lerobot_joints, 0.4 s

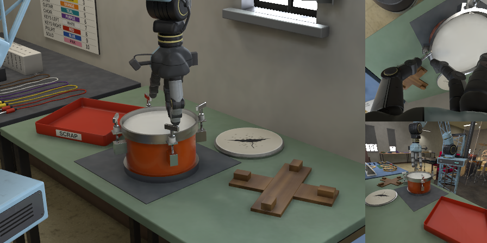R joints 29 25 23 112 -14 46 -42, 643 -111 1005, 0 -1 -100, 73 68 0, 20, tips 0 -23 176, 30 124 157, 0 20 178, -30 125 157. Torso joints 496. Camera -557 -877 1555, 79 49 -37, 52 -86 -3
{"j1.pos": 29.4, "j2.pos": 24.8, "j3.pos": 22.9, "j4.pos": 111.8, "j5.pos": -13.6, "j6.pos": 45.7, "j7.pos": -41.9, "grip.pos": 13, "thumb_x.pos": 0.0, "thumb_y.pos": -23.0, "thumb_z.pos": 176.0, "index_x.pos": 30.3, "index_y.pos": 124.4, "index_z.pos": 157.2, "middle_x.pos": 0.0, "middle_y.pos": 20.4, "middle_z.pos": 177.8, "ring_x.pos": -30.3, "ring_y.pos": 124.6, "ring_z.pos": 156.8, "t1.pos": 496.3}

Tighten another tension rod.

{"j1.pos": 37.6, "j2.pos": 26.7, "j3.pos": 33.4, "j4.pos": 112.0, "j5.pos": -20.1, "j6.pos": 46.6, "j7.pos": -82.3, "grip.pos": 13, "thumb_x.pos": 0.0, "thumb_y.pos": -22.8, "thumb_z.pos": 175.4, "index_x.pos": 30.3, "index_y.pos": 124.9, "index_z.pos": 157.2, "middle_x.pos": 0.0, "middle_y.pos": 20.5, "middle_z.pos": 177.8, "ring_x.pos": -30.3, "ring_y.pos": 124.9, "ring_z.pos": 156.6, "t1.pos": 496.3}
